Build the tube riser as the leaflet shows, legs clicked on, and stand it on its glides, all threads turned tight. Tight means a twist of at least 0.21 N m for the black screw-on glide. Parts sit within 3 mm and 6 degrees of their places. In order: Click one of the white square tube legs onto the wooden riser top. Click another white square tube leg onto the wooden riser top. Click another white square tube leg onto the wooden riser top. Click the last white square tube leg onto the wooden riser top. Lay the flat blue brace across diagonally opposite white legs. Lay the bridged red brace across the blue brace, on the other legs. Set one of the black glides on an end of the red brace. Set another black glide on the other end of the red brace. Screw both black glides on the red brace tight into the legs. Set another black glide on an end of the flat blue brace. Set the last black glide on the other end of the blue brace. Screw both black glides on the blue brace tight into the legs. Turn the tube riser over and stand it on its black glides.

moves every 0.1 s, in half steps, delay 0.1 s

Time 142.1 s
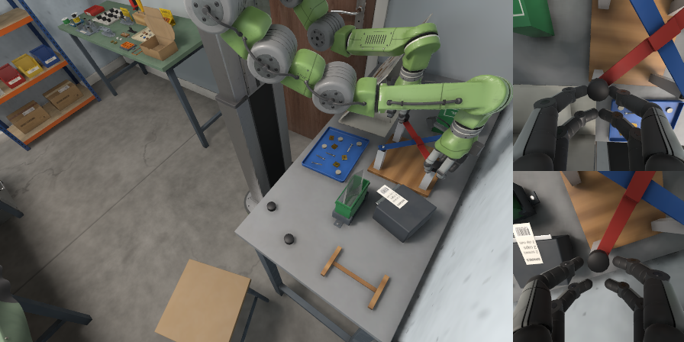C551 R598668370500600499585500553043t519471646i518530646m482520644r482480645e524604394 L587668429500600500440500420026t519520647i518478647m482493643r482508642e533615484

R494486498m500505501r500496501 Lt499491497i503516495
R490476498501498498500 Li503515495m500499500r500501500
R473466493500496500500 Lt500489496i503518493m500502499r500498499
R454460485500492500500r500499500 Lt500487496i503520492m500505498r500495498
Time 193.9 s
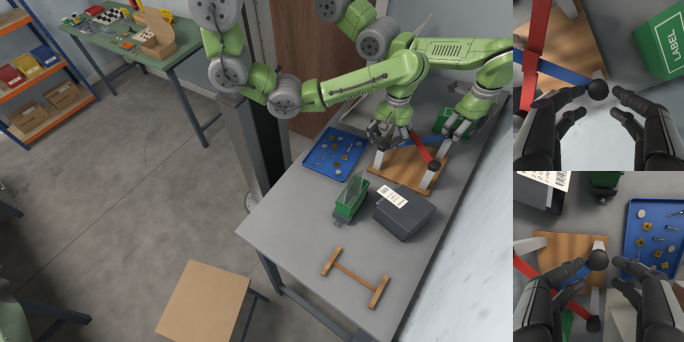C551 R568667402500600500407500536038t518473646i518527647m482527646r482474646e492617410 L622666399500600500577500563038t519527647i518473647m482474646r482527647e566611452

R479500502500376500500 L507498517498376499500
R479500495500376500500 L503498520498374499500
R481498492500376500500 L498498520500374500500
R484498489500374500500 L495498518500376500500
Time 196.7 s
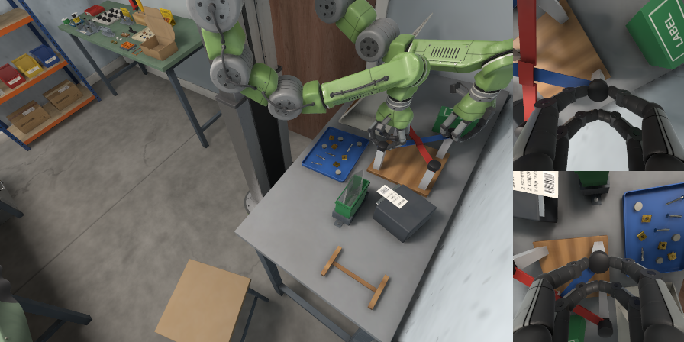C551 R570668400499600500435500576023t518481645i518521645m482504640r482495640e494619410 L620668398500600500598500519023t519519645i518479645m482495640r482504640e565611452

R501498484498622499500 L479498509500622500500
R497498483498622499500 L482498512500622500500
R494498484498622499500 L484498516500620500500
R492498484498620499500 L487498515500618500500
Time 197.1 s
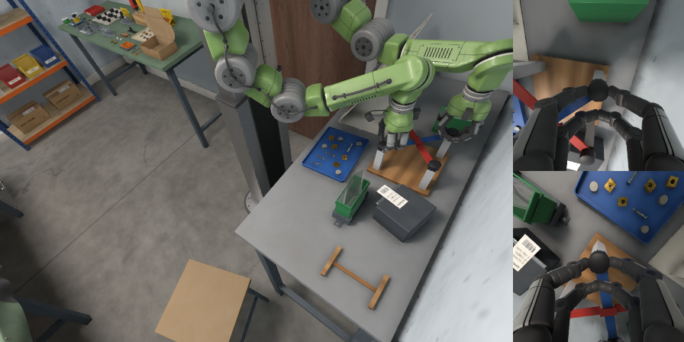C551 R571668396500600500526500597023t518481645i518521645m482504640r482495640e496621408 L616668399500600500572500430023t519519645i518479645m482495640r482504640e561611455

R491498489500600500500 L491498516500600500500
R491498491500578500500 L495498514500578500500t499459474i501556454r500462467
R492498494500566500500 L498498510500566500500
R492498494498562499500 L498498510500560500500
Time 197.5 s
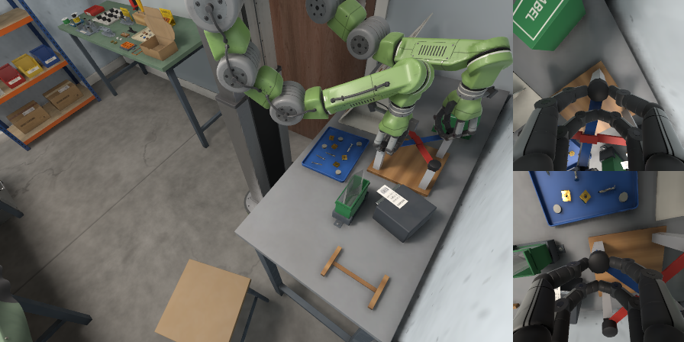C551 R569668394500600500576500565023t518481645i518521645m482504640r482495640e495623408 L615668402500600500520500402023t520519645i518479645m482495640r482504640e560611457

R493498495498540499500 L498498506500540500500
R497498498500518500500
L499498502
hold
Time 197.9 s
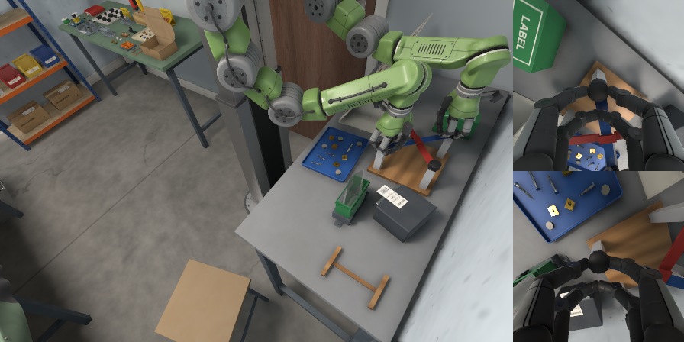C551 R568668394500600500592500540023t517481645i518521645m482504640r482495640e494624408 L615668403500600500491500400023t520519645i518479645m482495640r482504640e560610457

R498498499500502500500 L499498502500504500500
R497498498500516500500 L498498503500512500500
R494498498498530499500 L499498504500522500500
R492498497497538500500 L498498506500528500500
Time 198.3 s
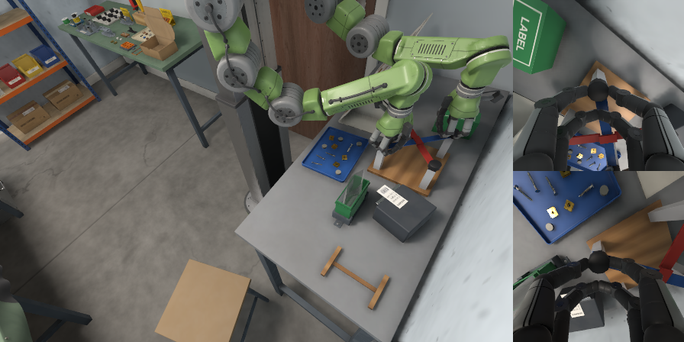C551 R568668394500600500594500534023t517481645i518521645m482504640r482495640e494624407 L615668403500600500487500401023t520519645i518479645m482495640r482504640e560610457

R492498497499538502500 L498498506500530500500
R494498498500526500500 L498498506500530500500i501556454
L498498506500528500500t498459474i501556454
Rt502541473i499443455m500462468r500538468 L499498504501518498500i501556454
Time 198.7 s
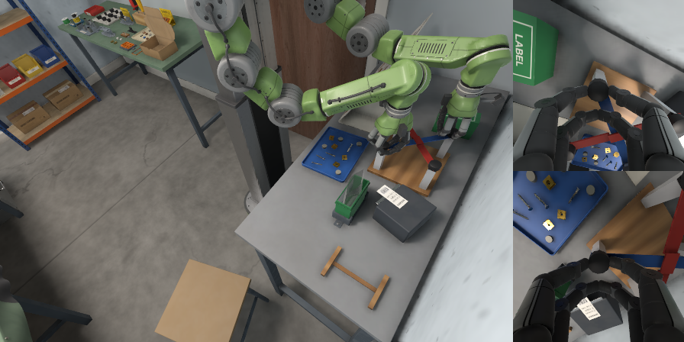C551 R567668393500600500599500514023t517481645i518521645m482504640r482495640e493624408 L615668404500600500470500405023t520519645i518480645m482495640r482504640e560610458

Ri499443455 Li501556453
Ri499443454 L497498500500504500500i501556453
Ri499443455 Li501556453
Ri499443454 Li501556453
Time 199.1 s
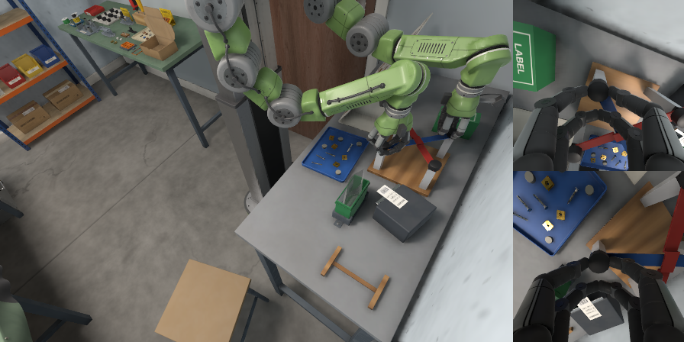C551 R567668393500600500599500514023t518481645i518521645m482504640r482496640e493624408 L615668404500600500463500407023t519519645i518479645m482495640r482504640e560610458

Rt500533482i499452470m500469478r500531478 Lt499467483i501548469m500530478r500469477
Rt500512495i499481493m500488494r500512494 Lt500488496i501519493m500512494r500488494
R498496499t500499500i500500501m500499500r500501500 Lt500501500i500500501m500500501r500500501
Rt501499500i500501500m500501500r500499500 Li500499500m500499500r500501500
R498500499t501499500i500501500 Lt499501499i500499499m500499499r500501499
Rt500499499i500501499m500501499r500499499 L497500500t500501499i500498499m500499499r500501499
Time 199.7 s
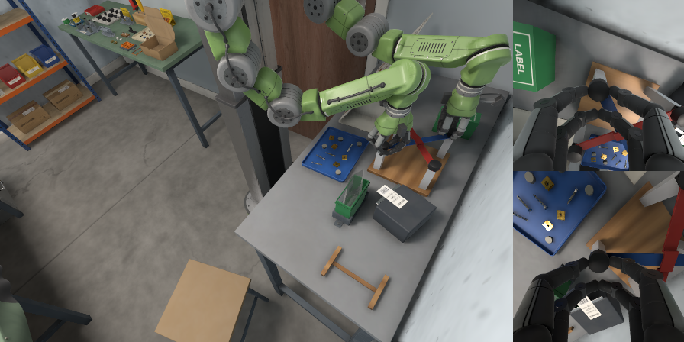C551 R567668393500600500599500513029t518478646i518523647m482507641r482493641e494624407 L615668404500600500462500407028t519522646i518477646m482493641r482507642e560610458

Rt500495500i500505500m500507501r500493501 Lt500505500i500495500m500493501r500507501
Rt500491501i500507500m500516504r500484504 Lt500507501i500494501m500486504r500514504
Ri500507500m500518505r500483505 Lm500484505r500516505
Rt500497501i500503500m500515504r500486504 Lt499502501i500499501m500487504r500513504
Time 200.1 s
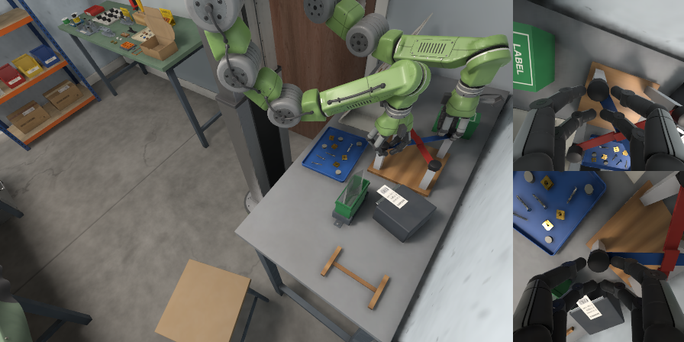C551 R567668393500600500599500513037t518474645i518527646m482513642r482487642e494624407 L615668404500600500462500407036t519526645i518473646m482487642r482512642e560610458

R497496500m500509502r500491502 L499496502t500499501i500501500m500492503r500508502
R496488499i500499500 L499490502m500495501r500505501
R495478497500502500500 L497482500t500499500
R490466483500506500500 L492472501
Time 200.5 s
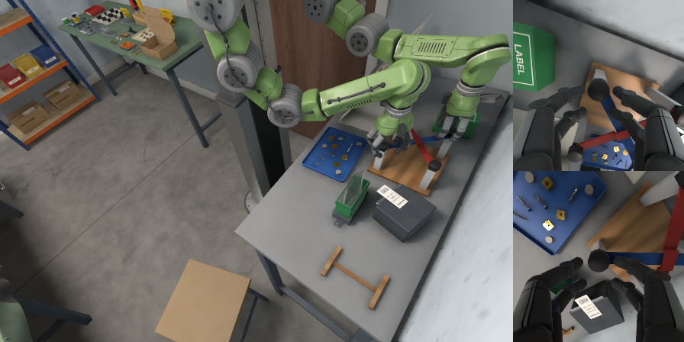C551 R567667393500600500599500513043t518471646i518530646m482528646r482473646e494624407 L615667405500600500462500408039t519527647i518472646m482474646r482526646e560609458

R484454467500508500500m500501500 L483462503498500496500
R476444447500514500500 L464460506494502491500
R471440430500518500500r500499500 L443462509487506484500
R464438419500522500500 L418472513481508475500
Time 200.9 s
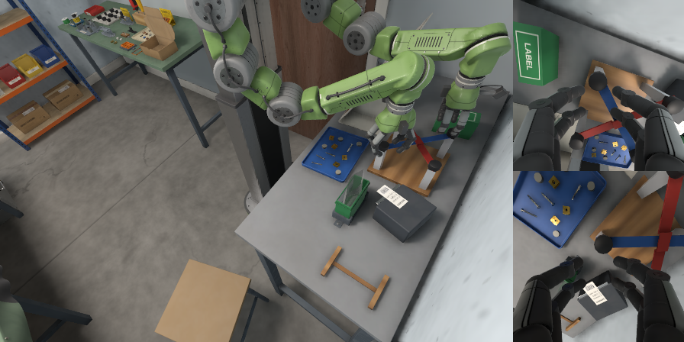C551 R565659387500600500600500507042t518471646i518529646m482528646r482472646e494621405 L612661405503600498462499408039t518527646i518472646m482473646r482527647e556609460

R460438411499524502500 L400480518474510464500
R460438408499524502500 L389490519469512457500
R462440412499524502500 L384496519467512453500
R466446420500522500500 L382506515467512450500
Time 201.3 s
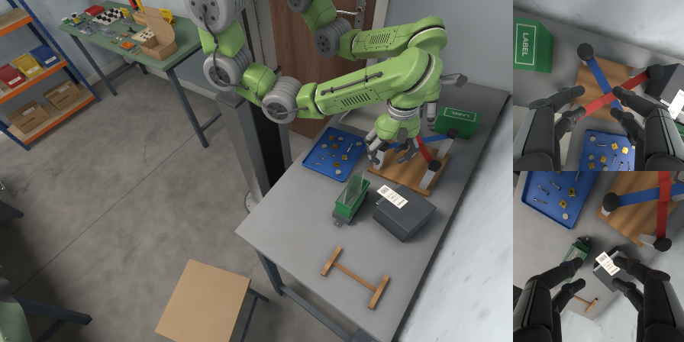C551 R557646369500600500600500491042t518471646i518529646m482529646r482471646e492612400 L594656407525595480454494411039t518527646i518472646m482473646r482527647e535618480

R472456432500518500500 L387516511466512447500
R481468450497514500500 L393530506466512447500
R489478468497510500500 L400544500466512447500
R493488485 L413564495465512446500
